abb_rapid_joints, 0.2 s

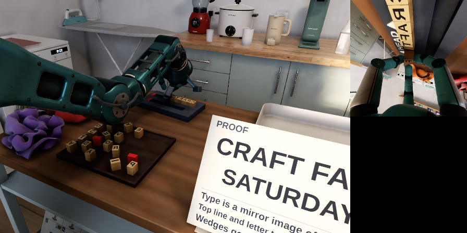R joints 2 50 61 1 -60 -129, 756 56 58, 34 50 -79, -79 61 5, 19, tips 0 -19 152, 18 10 152, -12 7 150. Torso joints 593. Base. Camera 1 -355 406, 79 39 -47, 45 -89 2
MoveAbsJ [1.8,49.9,60.8,1.1,-60.2,-129.2], vmax, fine, tool0;
g_MoveTo 19.2;
Set_thumb [0.0,-19.2,152.3];
Set_index [18.1,10.5,152.4];
Set_middle [-11.8,6.8,149.8];
Set_torso [592.7];
Set_base [0.0,0.0,0.0];

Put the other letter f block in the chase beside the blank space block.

MoveAbsJ [2.3,49.0,60.4,1.7,-58.5,-129.0], vmax, fine, tool0;
g_MoveTo 4.7;
Set_thumb [0.0,-14.4,150.5];
Set_index [11.9,6.9,149.0];
Set_middle [-12.2,7.0,149.3];
Set_base [0.2,0.0,0.0];
